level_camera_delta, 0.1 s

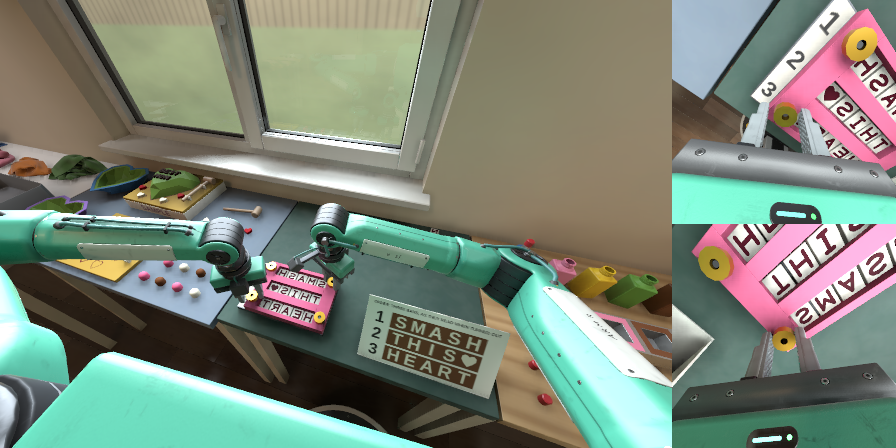R -10 528 334, 1 100 0, -70 1 72, 26. L -218 530 294, 0 100 1, 97 0 26, 36. Base. Camera 585, 0 69 73, 100 0 0

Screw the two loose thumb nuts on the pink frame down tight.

R499502499500562500490 L500500500500440499500 B500500500
